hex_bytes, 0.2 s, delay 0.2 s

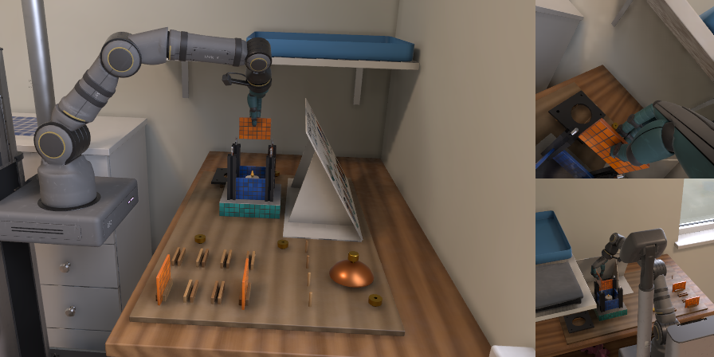R -26 304 1295, 0 100 0, 7 0 100, 1, tips 13 33 105, 21 46 106, 5 47 105. Base. Camera 1344, 1 34 94, 100 -3 0

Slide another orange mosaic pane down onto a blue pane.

80080684A800800800FFF800800800800800800800800800800800800
